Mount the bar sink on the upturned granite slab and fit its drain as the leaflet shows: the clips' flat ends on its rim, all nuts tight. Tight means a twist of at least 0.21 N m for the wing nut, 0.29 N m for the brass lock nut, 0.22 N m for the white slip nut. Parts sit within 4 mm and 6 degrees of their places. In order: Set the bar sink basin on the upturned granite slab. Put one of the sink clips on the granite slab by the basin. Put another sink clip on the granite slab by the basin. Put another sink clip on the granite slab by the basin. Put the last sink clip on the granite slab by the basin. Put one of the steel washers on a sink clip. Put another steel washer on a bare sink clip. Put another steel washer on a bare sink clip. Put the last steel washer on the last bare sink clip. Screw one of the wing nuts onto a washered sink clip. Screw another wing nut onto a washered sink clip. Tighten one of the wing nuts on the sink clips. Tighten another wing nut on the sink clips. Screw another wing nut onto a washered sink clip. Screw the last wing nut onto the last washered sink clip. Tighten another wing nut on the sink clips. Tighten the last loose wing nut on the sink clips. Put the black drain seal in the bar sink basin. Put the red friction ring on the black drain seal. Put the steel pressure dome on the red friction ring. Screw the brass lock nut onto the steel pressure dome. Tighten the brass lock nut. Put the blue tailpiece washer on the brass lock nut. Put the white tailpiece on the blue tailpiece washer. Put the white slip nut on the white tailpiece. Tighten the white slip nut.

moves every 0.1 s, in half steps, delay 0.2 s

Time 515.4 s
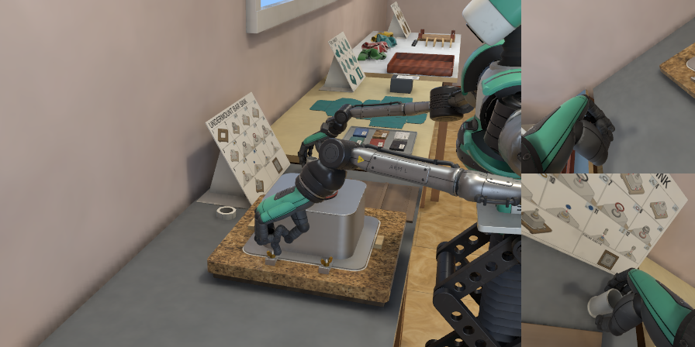C521 R546674726501600500417500555037t515520624i521572625m504573625r488573622l472575609e637606673 L509626486500600500598500478000t522456581i517452625m506457575r490460566l478462560e602576431

Rt503529491i499487496m500494498
Rt505544481i499476492m501486496r500498500l500497500
Rt504540482i499475492
R500496500t504539482i499473491m501485495r500497500l500497500
R500494500
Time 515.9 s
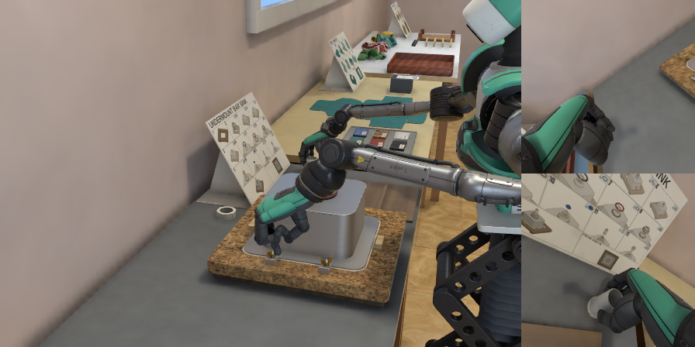C521 R546674726501600500417500555030t516527623i521571625m504572625r488568622l472569609e637606673 L509626486500600500598500478000t522456581i517452625m506457575r490460566l478462560e602576431

R500488500
R500480500t504538483
R500472500t503536484i499474491
R500466500t503534486i499475493m501486496
R500462500t503532487i499476493
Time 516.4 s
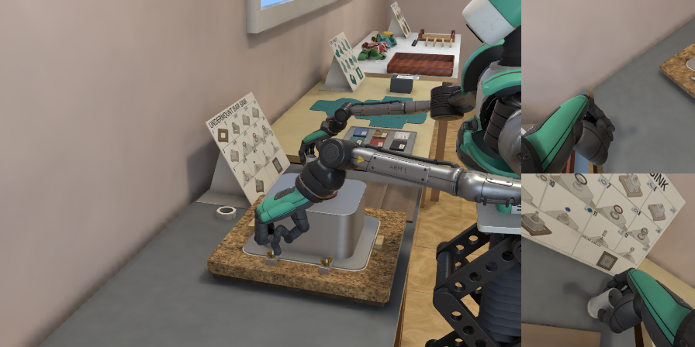C521 R546671726501600500417500555030t516527624i521571625m504572625r488565622l472567609e639605674 L509626486500600500598500478000t522456581i517452625m506457575r490460566l478462560e602576431

R500464500t503530488i499477493m501487496
R500476500t502528489i499478493
Rt502526491i499480494m501488496
Rt502525491
hold
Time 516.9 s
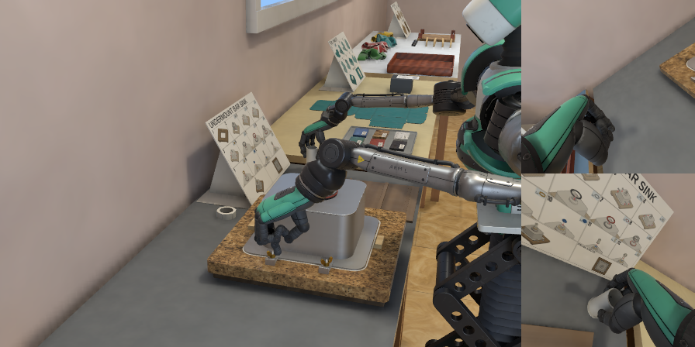C521 R546664726501600500417500555031t515526624i521571625m504572625r488565622l472567609e640602675 L509626486500600500598500478000t522456581i517452625m506457575r490460566l478462560e602576431

Rt502527491
R498494488t503533488i500478493m500488496
R497484469500496500500t503537485i499476492m500486496
R496470445500494500500
R496458423500492500500t503536485
R495450410500492500500t503535486
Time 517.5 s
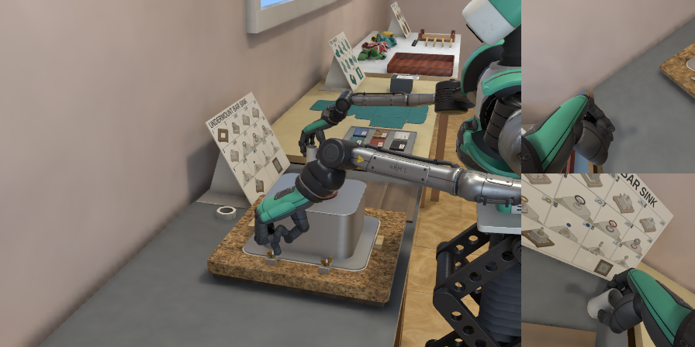C521 R545661721500600500416500554030t515526624i520571625m503572625r488565622l472567609e643601676 L509626486500600500598500478000t522456581i517452625m506457575r490460566l478462560e602576431

R495446401498490499500t503533487i500477493m502487496
R492446396498490499500t503532488i500478494m502488496
R493446394498490499500t502530489i500479494
R493446394498490499500t502528490i499480494
R492444396498490499500t502527491i499481494m501489496
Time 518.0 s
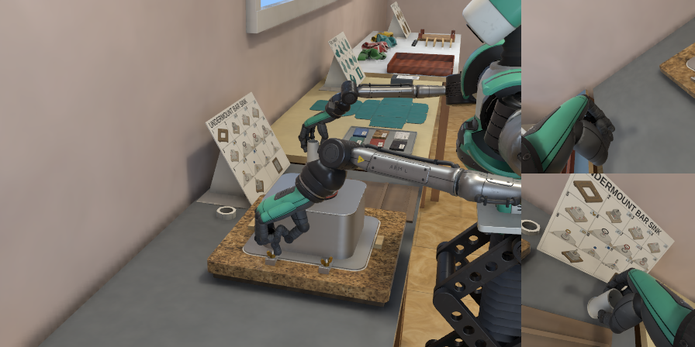C521 R544649696500600501412500547030t515526624i521571626m504572626r488565622l472567609e650596678 L509626486500600500598500478000t522456581i517452625m506457575r490460566l478462560e602576431

R491442395498490499500t502526492i499482495
R493444394498488499500t502525492e482498501
R492444396500488500500m500490497e477504499
R492446396501490498500e467510497
R492444396498490499500t503530489i498481494m500489496
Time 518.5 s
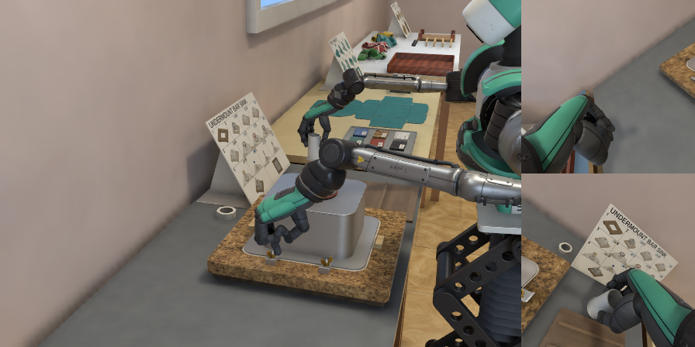C521 R542635671500600500408500539031t515525624i522570625m504571625r488565622l472567609e648595678 L509626486500600500598500478000t522456581i517452625m506457575r490460566l478462560e602577431

R493444394498490499500t503532488i498480494
R492444396498490499500t503533488m501488496
R492444396501490498500t504534487i499479493
R492446396501490498500
R492444396500488500500
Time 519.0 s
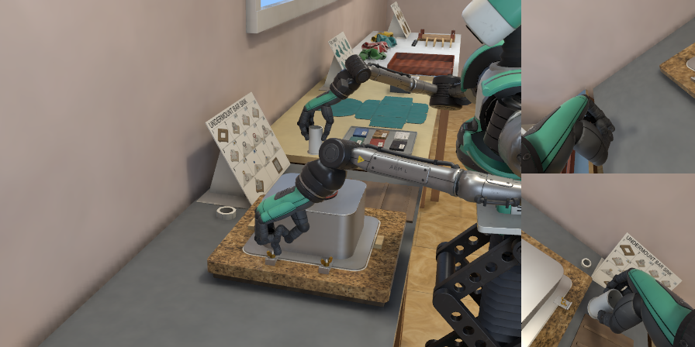C521 R540621644500600500405500532031t515525624i521570625m503571625r488565622l472567609e635599675 L509626486500600500598500478000t522456581i517452625m506457575r490460566l478462560e602577431

R492446396500488500500
R492444397500490500500t503533487
R492446396498490499500
R492448396498490499500t503532488i500480494e415480455
R493462400500490500500e427464462
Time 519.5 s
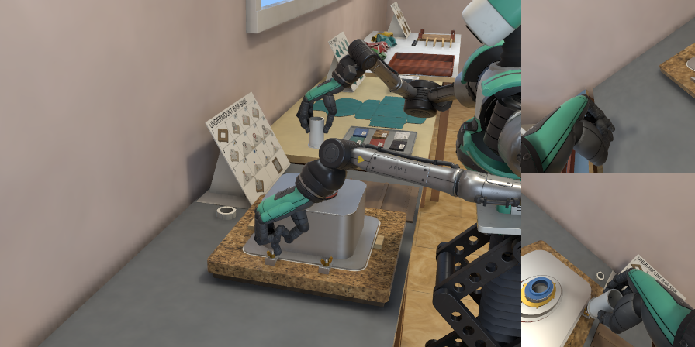C521 R538607618500600500403500523031t515525624i521570625m503571625r488565622l472567609e614601667 L509626486500600500598500478000t522456581i517452625m506457575r490460566l478462560e602577431

R493480409500492500500e442462468
R495504422500492500500t503531489m501489496e460470477
R497522438498494499500e474486483
R496532455497496501500t503530489i498481494e487502488
R499530471497498503500
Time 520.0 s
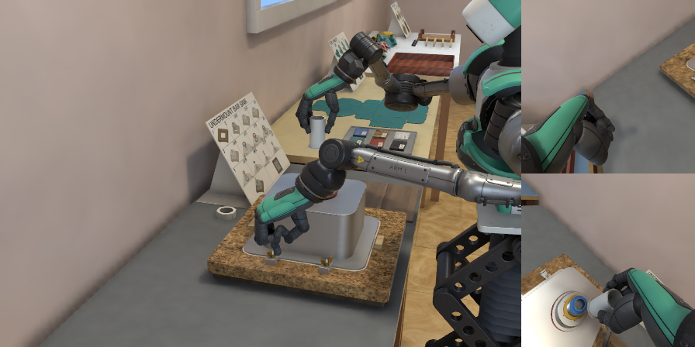C521 R536604597500600501401500516031t515525624i522570625m504571625r488565622l472567609e600593659 L509626486500600500598500478000t522456581i517452625m506457575r490460566l478462560e602577431

R500522483498498506500
hold
hold
hold
R500500500
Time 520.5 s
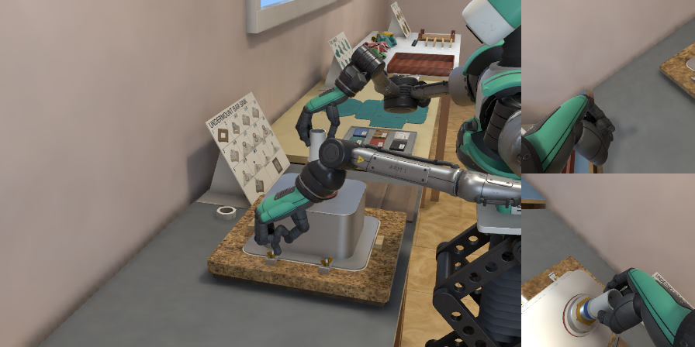C521 R536609593498600499401498515031t515525624i521570625m504571625r488565622l472567609e600596658 L509626486500600500598500478000t522456581i517452625m506457575r490460566l478462560e602577431

hold
R498502499
R498506499499500497500
R498508499
R498508499
hold
R500502500
hold
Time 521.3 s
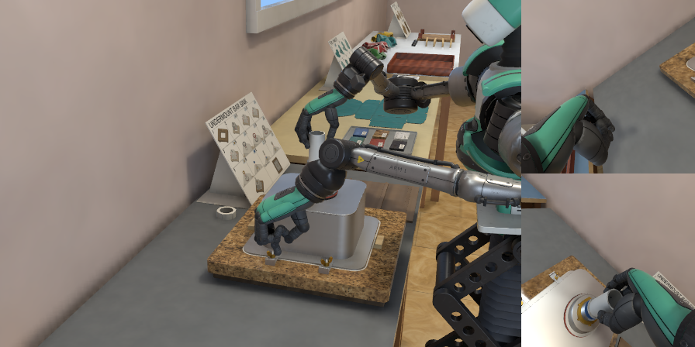C521 R536611592499600499401499515031t515525624i521570625m504571625r488565622l472567609e600596658 L509626486500600500598500478000t522456581i517452625m506457575r490460566l478462560e602577431

hold
R502502501
R502504501502498501500
R502506501
R502508501500500500500
R500510500
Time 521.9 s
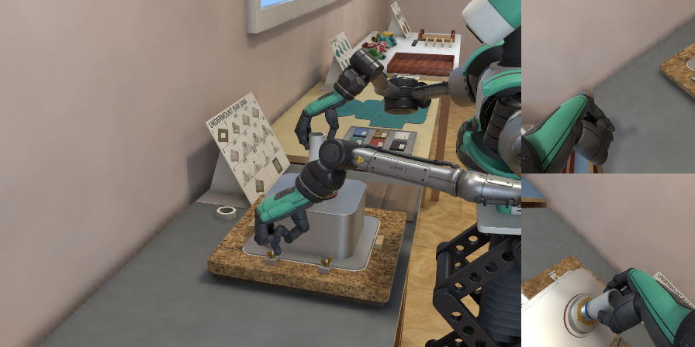C521 R536611592498600499401498514031t515525624i521570625m504571625r488565622l472567609e600597658 L509626486500600500598500478000t522456581i517452625m506457575r490460566l478462560e602577431

R500512500t504531489i499479494m500488496
R500512500t504532488i499478493
R502512501
hold
Rt504533488m502487496
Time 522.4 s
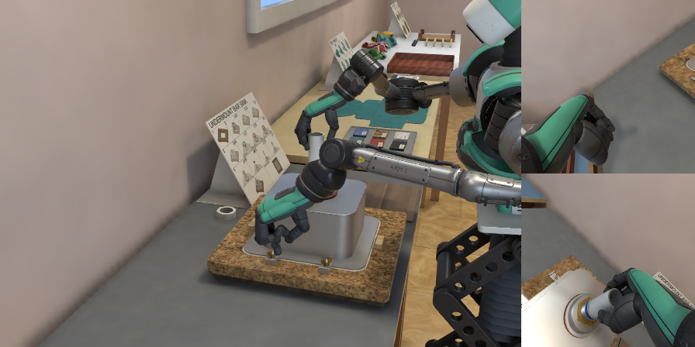C521 R536611593498600499401498514030t515526624i521570625m503572625r488565622l472567609e600597658 L509626486500600500598500478000t522456581i517452625m506457575r490460566l478462560e602577431

Rt504533487i500477492
R501508498
R499502497
R500492500i498478493m500487495
R500494500t504532488i498479493
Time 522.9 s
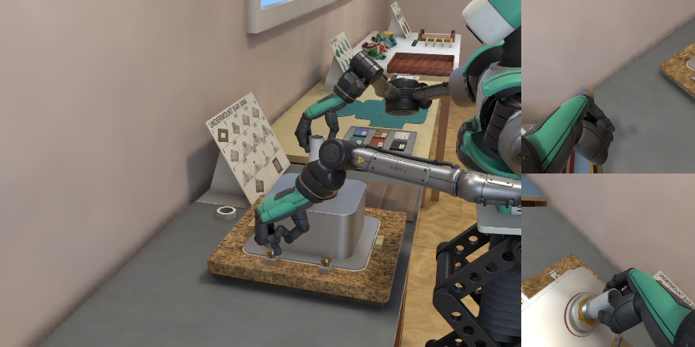C521 R536613593499600499401499514030t515525624i522570625m504572625r488565622l472567609e601597658 L509626486500600500598500478000t522456581i517452625m506457575r490460566l478462560e602577431

R498498499
hold
R499500497t504530489i499480494m501488496
R501498496t504529490m501489496
R503498497i499481494
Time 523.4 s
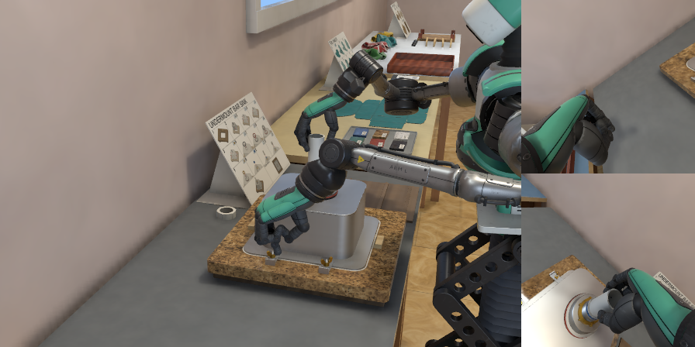C521 R535612592499600499401499514030t515525624i522570625m503571625r488565622l472567609e600597658 L509626486500600500598500478000t522456581i517452625m506457575r490460566l478462560e602577431

R504500500
R504500501i498480494
R503500503t503531489
R503500503
R502500505
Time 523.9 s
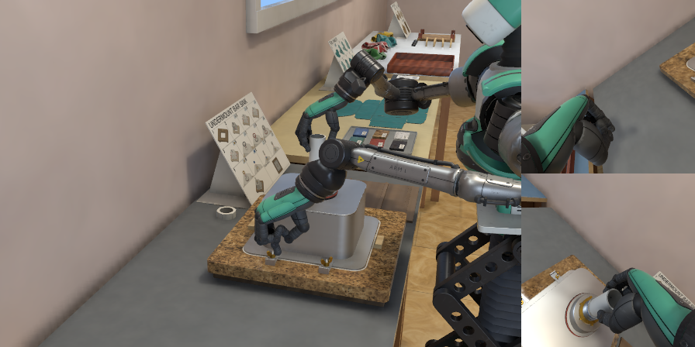C521 R536612592499600499401499514031t516525624i521570625m503571625r488565622l472567609e600597658 L509626486500600500598500478000t522456581i517452625m506457575r490460566l478462560e602577431

hold
R499498504t502530490
R497500501
R496500500
R496500499t502529490i499481494
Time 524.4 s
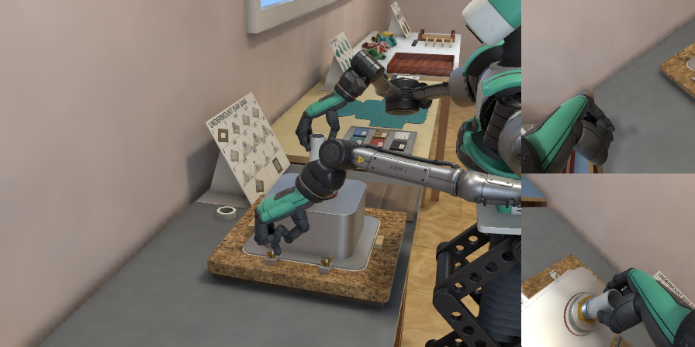C521 R536612593499600499401499514031t516525624i521570625m503571625r488565622l472567609e601597658 L509626486500600500598500478000t522456581i517452625m506457575r490460566l478462560e602577431

R496498499
R499500497t502528491m501490497
R501500498t502530490i499480494m501489497
Rt502531488m501489496
R502500501
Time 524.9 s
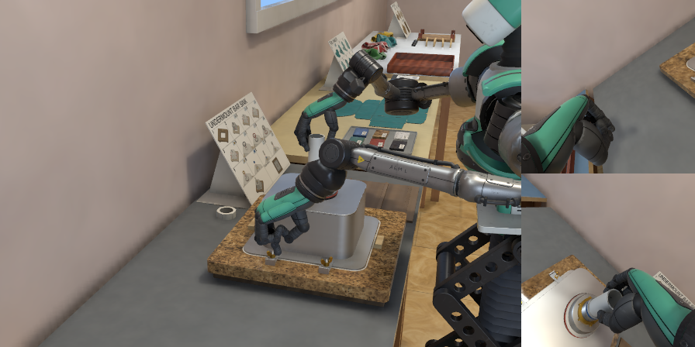C521 R536612592499600499401499514031t516525624i521570625m503571625r488565622l472567609e600597658 L509626486500600500598500478000t522456581i517452625m506457575r490460566l478462560e602577431

R502502501
Rt503532488i499479493m501488496
Rt503533488i499478493
Rt503534487
Rt503533488
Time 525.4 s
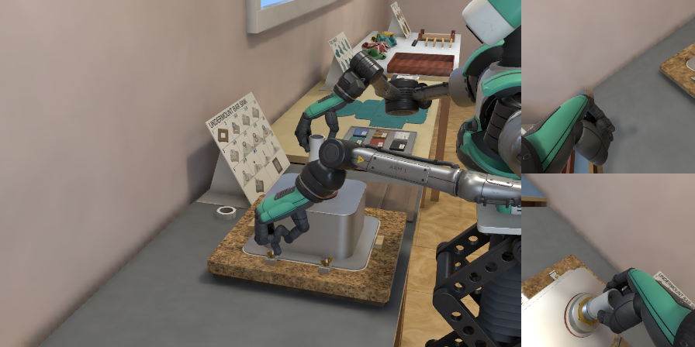C521 R536613592499600499401499514030t515525624i522570625m504571625r488565622l472567609e601597658 L509626486500600500598500478000t522456581i517452625m506457575r490460566l478462560e602577431

Rt502530489i499480493
R500502500t502529490i499480494m501489496
R502504501t502528490i498481494
R502506501
R500506500t502522494i499486496m500492498
R500506500t501508498i501495499m500497499
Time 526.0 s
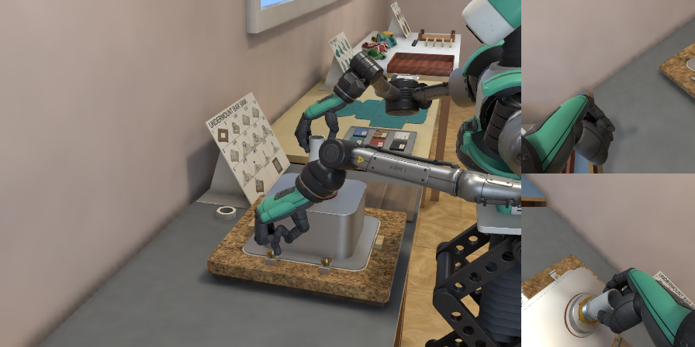C521 R536613592498600499401499514031t515525624i521570625m504571625r488565622l472567609e601598658 L509626486500600500598500478000t522456581i517452625m506457575r490460566l478462560e602577431

Rt500499500i501500500m500501500r500501500l500501500
Rt500499500i500501500m500502500r500502500l500502500
R500506500t500499500i500502500m500502500r500503500l500503500
Rt500499500i500502500m500502500r500503500l500503500
Rt500494500i500506500m500505500r500507500l500507500
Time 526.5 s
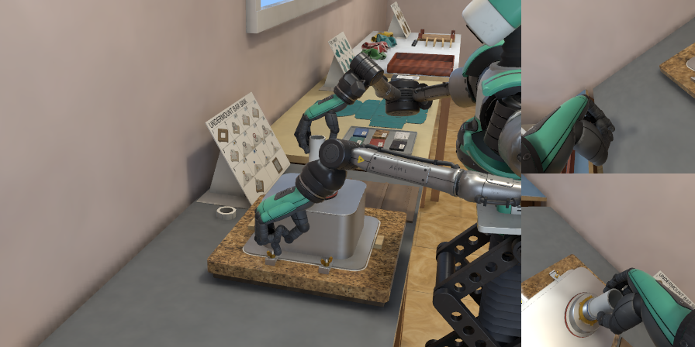C521 R536614593499600499401499514035t515522624i522572625m504573625r488567622l472569609e601598658 L509626486500600500598500478000t522456581i517452625m506457575r490460566l478462560e602577431

Rt500487500i500511500m500511500r500513500l501512500
Rt500489500i499509500m500509500r500513500l500514500
Rt500494500i499504500m500504500
Rt500499500
Rt500501500
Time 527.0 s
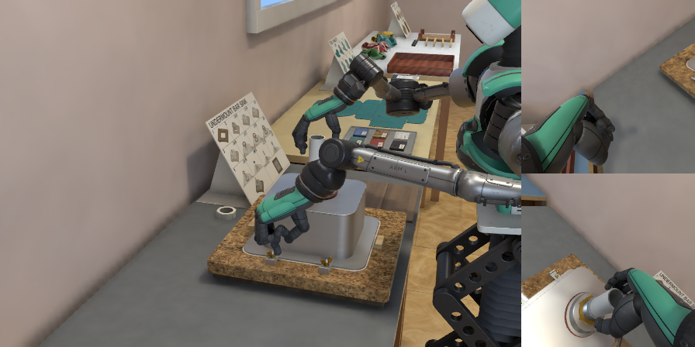C521 R536614593499600499401499514057t515510624i521582625m504583625r488582622l472584610e601598658 L509626486500600500598500478000t522456581i517452625m506457575r490460566l478462560e602577431

hold
R500496500l501500500
R500492500
R500486500
R500482500
R500472500
R502464501
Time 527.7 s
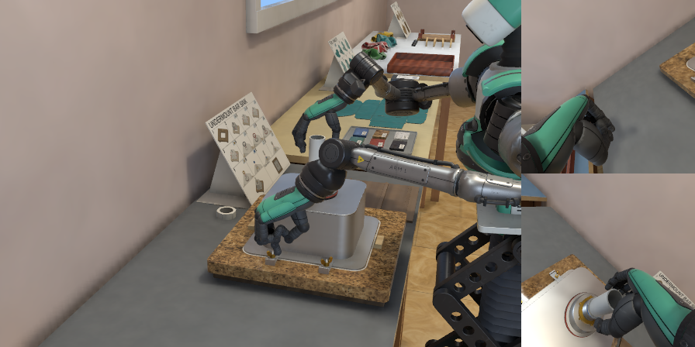C521 R536612592499600499401499514056t515511624i521582625m504583625r488583622l473585610e600597658 L509626486500600500598500478000t522456581i517452625m506457575r490460566l478462560e602577431

R502448501
R500438500
R500454500
R500480500
hold
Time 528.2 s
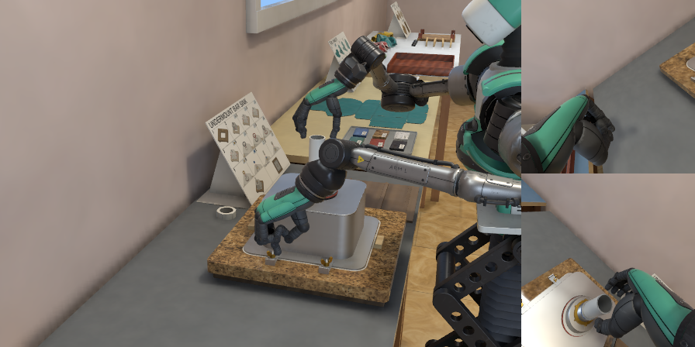C521 R536601593498600499401499515056t515511624i521582625m504583625r488583622l473585610e597592656 L509626486500600500598500478000t522456581i517452625m506457575r490460566l478462560e602577431

hold
hold
R489484511t500494500i500506500m500505500r500506500l500505499
R478470523t500492500i500508500m500508500r500508500l500506499
R461462538500502500500
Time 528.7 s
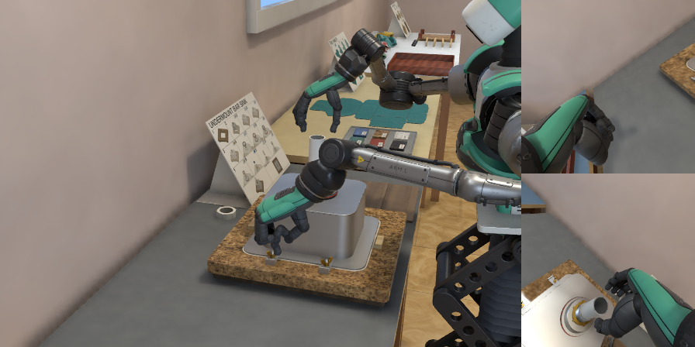C521 R535599593499600499401499514058t515510624i521583625m504584625r488584622l473587609e596592656 L509626486500600500598500478000t522456581i517452625m506457575r490460566l478462560e602577431

R452470550500504500500l500502499e501474509
R442486559500506500500
R440508562
R437536565500504500500l499503499
R434558568502506501500
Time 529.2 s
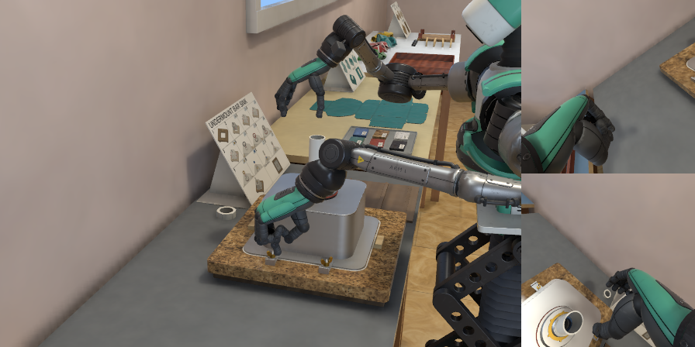C521 R523594605499600499402500517072t515504624i521590625m504591625r488591622l473589609e597587658 L509626486500600500598500478000t522456581i517452625m506457574r490460566l478462560e602577431

R431572569502506501500
R431576569499506502500
R431576569499506502500
R431576569501506503500
R432576567502506501500
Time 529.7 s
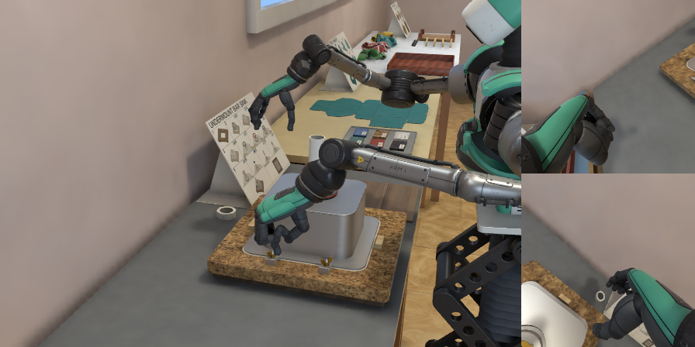C521 R506611623500600499402500522072t515503624i521590625m504591625r488591622l473591609e599593658 L509626486500600500598500478000t522456581i517452625m506457575r490460566l478462560e602577431

R432576567e488508482
R432576567499506502500e481504477
R432574567501506503500
R439568560501506503500
R448558550501504503500
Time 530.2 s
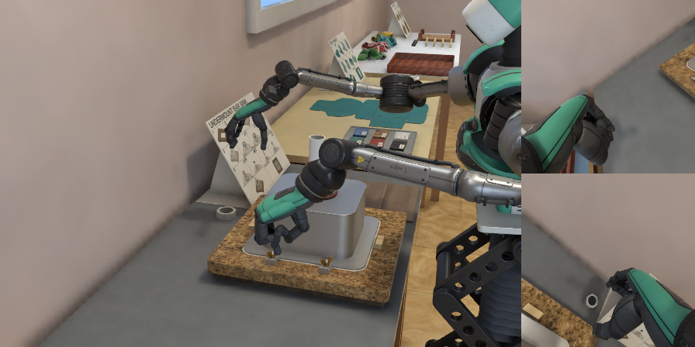C521 R489630640501600499403501526072t515503624i521590625m504591625r488591622l473591609e594594653 L509626486500600500598500478000t522456581i517452625m506457575r490460566l478462560e602577431

R461546538
R474532526501502503500
R487516512
hold
hold
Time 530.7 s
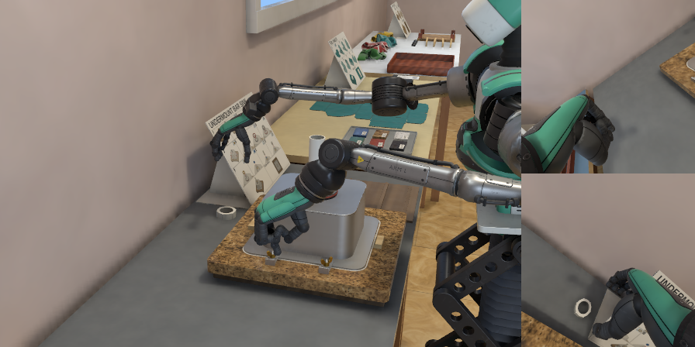C521 R480640649500600500404500528072t515503624i521590625m504591625r488591622l473591609e589594645 L509626486500600500598500478000t522456581i517452625m506457575r490460566l478462560e602577431

hold
R500502500 L500500500
R500512500e498516495 L500510500e498496499
R500528500501500498500e496542494 L500526500e497498501
R501548498e495568496 L500544500e497508501
R498562499499500497500e494580498 L500558500499500497500e495516502
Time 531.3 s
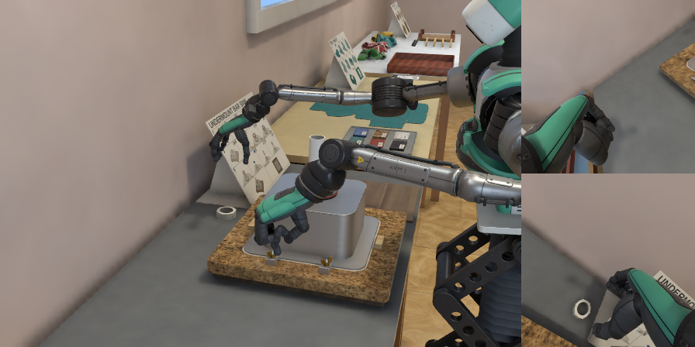C521 R480641649500600500404500528072t515503624i521590625m504591625r488591622l473591609e588597644 L509627486500600500598500478000t522456581i517452625m506457575r490460566l478462560e602576431

R497558501e496580500 L497554501e497518503
R499552502e497576503 L500552500e499522504
R500546500e498574506 L500546500e500524504
R501542498e496572505 L500544500e500522504
R501542498e496572505 L500542500e501520507
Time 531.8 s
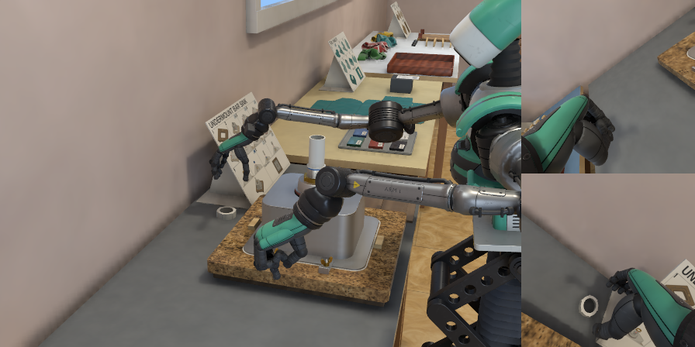C521 R480656649501600500404501528072t515503624i521590625m504591625r488591622l473591609e587617644 L509641486501600499598499478000t522456581i517452625m506457575r490460566l478462560e601581432

R500540500e497574503 L500540500e501514507
R502532501e495574502 L503534499e504510510
R500514500501500503500e494558500 L502518501501500503500e506500511
R500498500e495530496 L502502501e506490507
hold
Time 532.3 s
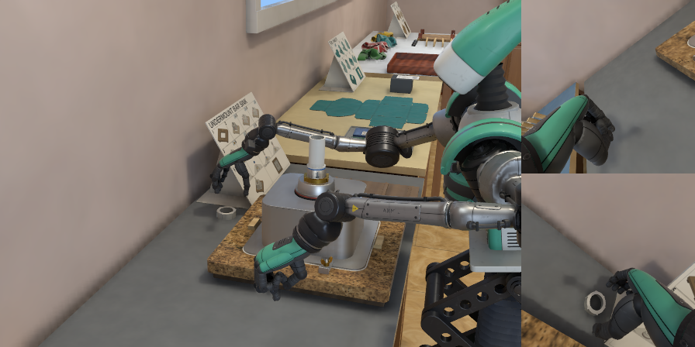C521 R480666649501600500404501528072t515503624i521590625m504591625r488591622l473591609e586635645 L509651486501600499598499478000t522456581i517452625m506457575r490460566l478462560e602584434

hold
hold
hold
R495514502
R492524503501502498500
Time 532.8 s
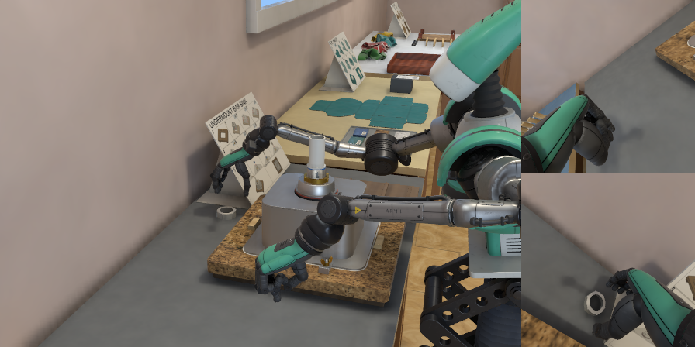C521 R480665649500600500404500528072t515503624i521590625m504591625r488591622l473591609e586635645 L509650486500600500598500478000t522456581i517452625m506457575r490460566l478462560e602583434

R491530505
R491528507500502500500
R489528506500502500500
R490530504
R490530504500502500500
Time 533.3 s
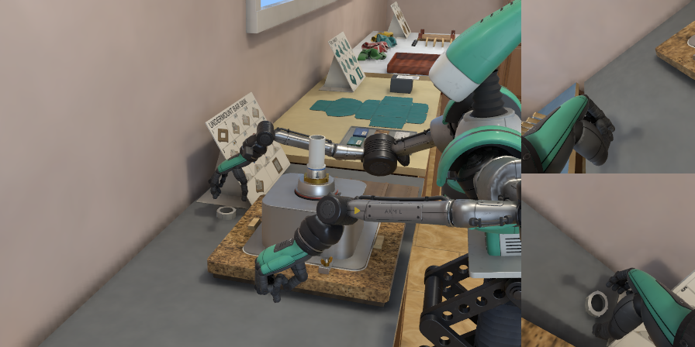C521 R478671650501600500404500529072t515503624i521590625m504591625r488591622l473591609e585635642 L509651486500600500598500478000t522456581i517452625m506457575r490460566l478462560e602583434

R491530505500502500500
R494530504500502500500
R499532502
R502530501
R500520500
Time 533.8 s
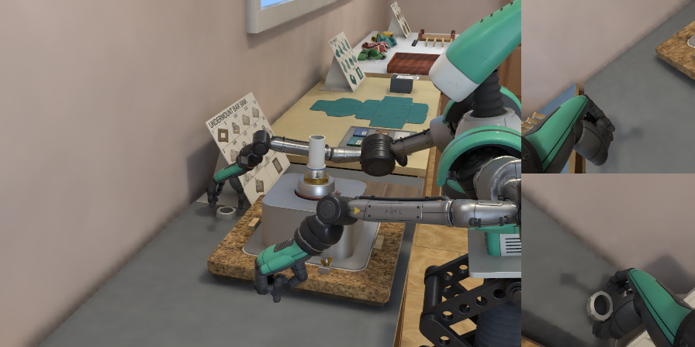C521 R476678651501600500405501531072t515503624i521590625m504591625r488591622l473591609e583635640 L509651486500600500598500478000t522456581i517452625m506457575r490460566l478462560e602583434

R500510500
hold
hold
Rt500504500i500497500m500497500r500498500l500498500
Rt500509500i500491500m500491500r500492500l500492500
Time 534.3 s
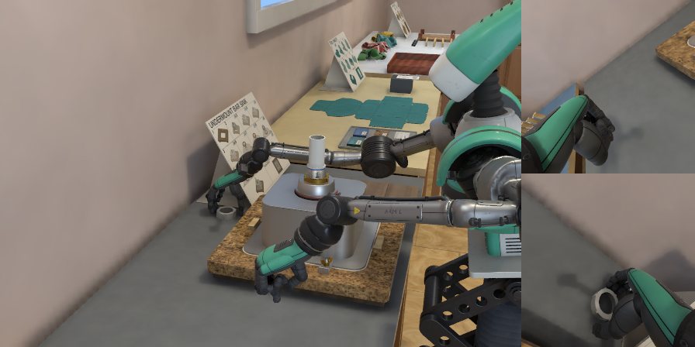C521 R476682651501600500405501531072t515503624i521590625m504591625r488591622l473591609e584635640 L509651486500600500598500478000t522456581i517452625m506457575r490460566l478462560e602583434

Rt500513500i500488500m500488500r500488500l500489500
Rt500511500i500489500m500488500r500488500
Rt501511499i500495500m500498500r500494500l500498500
Rt502527495i499488498m501496499
Rt504543487i499479496m501491498
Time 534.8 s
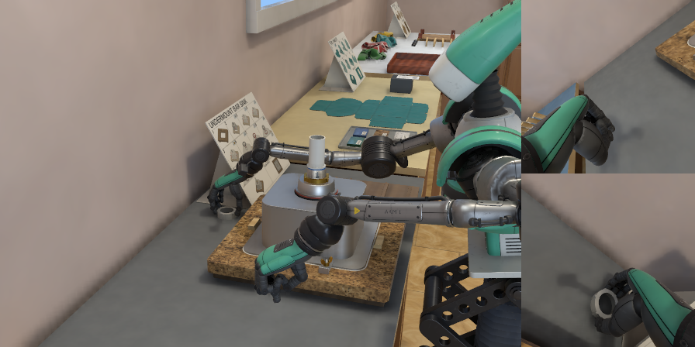C521 R476682651501600500405501531051t515514624i521579626m503579625r488577622l473579609e584635640 L509651486500600500598500478000t522456581i517452625m506457575r490460566l478462560e602583434

Rt504542485i499476494m501488497
R500498500t504543484i499471493m501483496r500498500l500498500
R500496500t504541485r500496500l500495500
R500492500t504538487i499472494
R500486500t503532490i498478496m500487498
R500480500t502526493i498482497m500489498
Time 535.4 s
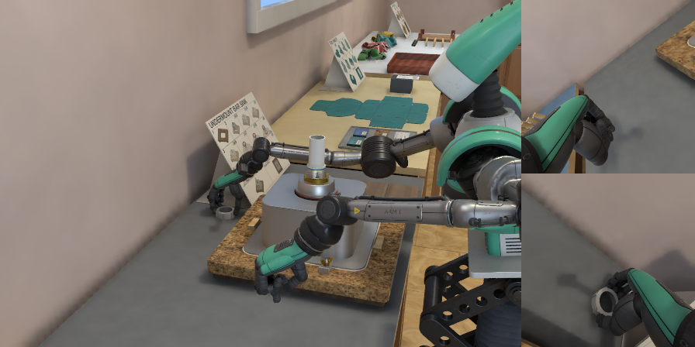C521 R476682651501600500405501531047t515519624i522580626m504581625r488574622l473576610e584635640 L509651486500600500598500478000t522456581i517452625m506457575r490460566l478462560e602583434

R500472500t502520496i498485498m500491499
R502468501t502516497i499487499m501492499
R502468501t501515497i499488498m501491498
R502474501t501515497i500487498m501492498
R500482500t501521496i500484498m501491498
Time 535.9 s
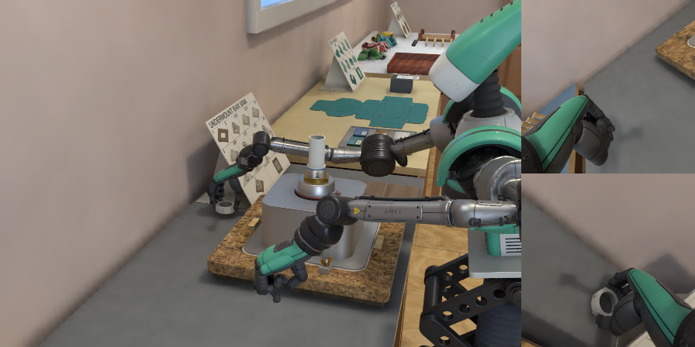C521 R476676651501600500405501531049t515517624i521580626m504581626r488573622l473575610e583634641 L509651486500600500598500478000t522456581i517452625m506457575r490460566l478462560e602583434

Rt502533491i499480496m501489497
Rt503537489i499478496m500488498
hold
hold
Rt503532491i498479496e501494509
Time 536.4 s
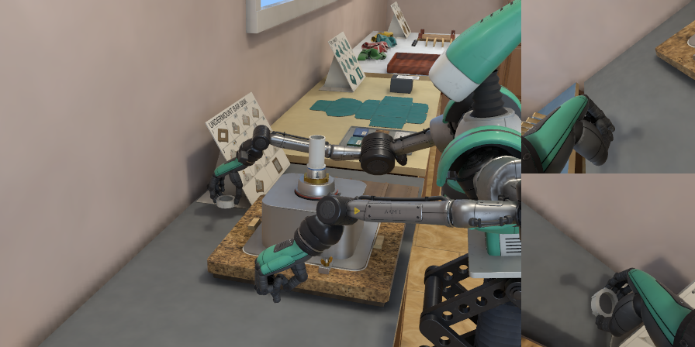C521 R476673651501600500405501531048t515517624i522579626m504580625r488573622l473575610e583633641 L509651486500600500598500478000t522456581i517452625m506457575r490460566l478462560e602583434

Rt503529493i498482497m501488497e503484520
R500498500t502525494i499484497m501489497e503476529
Rt502522496i499485498m501490498e503470529
Rt501520496i499486498m501491498e501470529
Rt501519496m501492498e500468526
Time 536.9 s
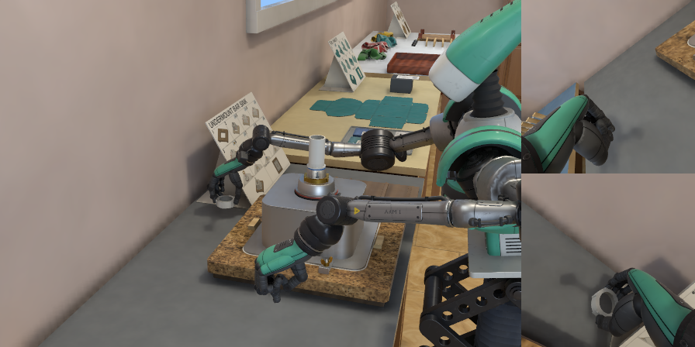C521 R476673651501600501405501531048t515517624i521580626m504580625r488573622l473575610e584629646 L509651486500600500598500478000t522456581i517452625m506457575r490460566l478462560e602583434

Re499468523
Rt502526494i499484497m501491498e500464522
Rt503532492i499480496m501489498e500464517
Rt503536490i499478496m501488498e498464514
Rm500488497e498468510
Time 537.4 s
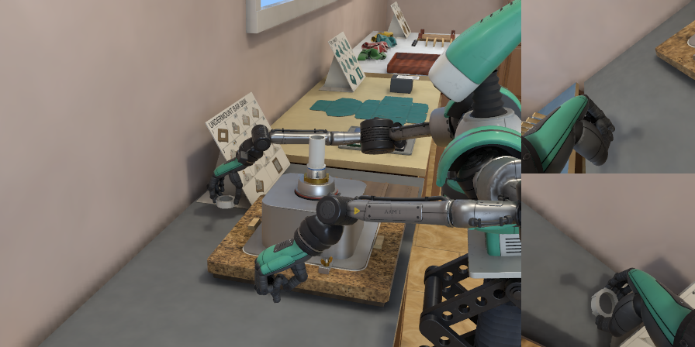C521 R476673651501600500405501531048t515516624i521579625m504580625r488573622l473575610e584621651 L509651486500600500598500478000t522456581i517452625m506457575r490460566l478462560e602583434

Rt503534490i499479496
Rt502531492i499480496
Rt502528493i499482496m501489497
Rt502525494i499483497m501490498
Rt501523495i499486498m501491498
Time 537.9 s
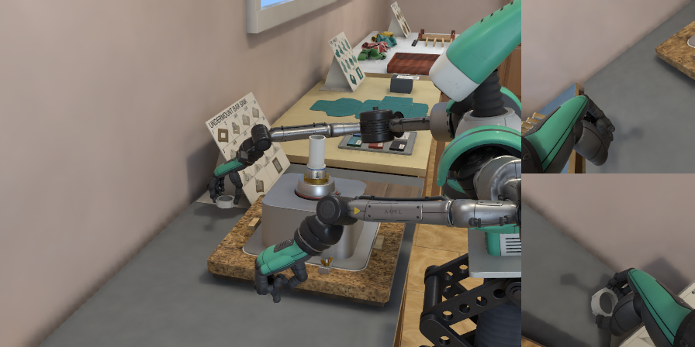C521 R476673651501600500405501531048t515517624i521579626m503580625r488573622l473575610e583617653 L509651486500600500598500478000t522456581i517452625m506457575r490460566l478462560e602583434

R503496499t501521496
R510482491500498500500t501520496m501492498
R523464481500494500500
R535440467500488500500t501524495i499485498m501491498
R545426458500484500500t502529493i499482497m501490498
